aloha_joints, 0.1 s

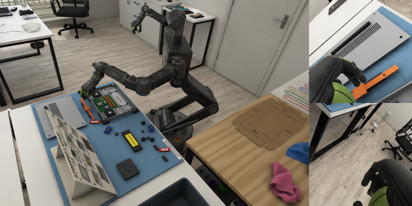R joints 98 105 -69 103 118 -89 -36, 304 -478 206, 0 0 -100, 76 64 0, 17, tips 17 24 107, 17 70 108, 7 43 74, -10 40 66, -21 39 59. L joints 89 46 -84 83 54 -80 69, 618 311 87, 0 0 -100, -87 -50 0, 38, tips 15 -19 124, 24 -72 125, 6 -73 125, -10 -41 66, -21 -39 59. Torso joints 256. Base. Camera 333 1417 954, -10 -76 -64, -99 7 7
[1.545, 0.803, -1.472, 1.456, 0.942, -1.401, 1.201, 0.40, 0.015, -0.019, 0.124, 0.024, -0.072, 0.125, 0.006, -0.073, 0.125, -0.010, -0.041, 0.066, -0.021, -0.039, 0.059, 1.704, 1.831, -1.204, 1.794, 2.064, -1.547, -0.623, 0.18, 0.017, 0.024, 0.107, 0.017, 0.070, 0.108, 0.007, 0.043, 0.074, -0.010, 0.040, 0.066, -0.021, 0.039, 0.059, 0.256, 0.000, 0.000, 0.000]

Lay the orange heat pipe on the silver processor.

[1.546, 0.847, -1.513, 1.372, 0.969, -1.294, 1.117, 0.40, 0.015, -0.021, 0.124, 0.024, -0.073, 0.126, 0.006, -0.074, 0.125, -0.010, -0.041, 0.067, -0.021, -0.040, 0.060, 1.706, 1.825, -1.195, 1.788, 2.064, -1.558, -0.618, 0.18, 0.017, 0.024, 0.107, 0.018, 0.069, 0.108, 0.007, 0.043, 0.074, -0.010, 0.040, 0.065, -0.021, 0.039, 0.059, 0.252, 0.000, 0.000, 0.000]
